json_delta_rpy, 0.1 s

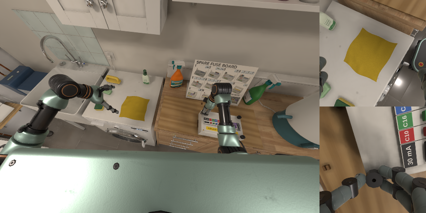R 466 -299 98, 1 0 -100, -93 36 0, 17, tips 0 -18 145, 12 16 147, -12 17 146. L 439 270 257, 35 -32 -88, -92 -32 -25, 126, tips 0 75 145, 12 -74 147, -12 -74 147. Base. Camera 119 2 760, 49 1 -87, 3 -100 0

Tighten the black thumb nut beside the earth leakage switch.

{"right": {"position": {"x": -0.1, "y": -0.5, "z": -0.2}, "rotation": {"roll": 0.4, "pitch": 0.0, "yaw": -11.9}, "grip": 0.01, "thumb": {"thumb_x": 0.0, "thumb_y": -1.7, "thumb_z": 0.7}, "index": {"index_x": 0.0, "index_y": 1.4, "index_z": 0.6}}}
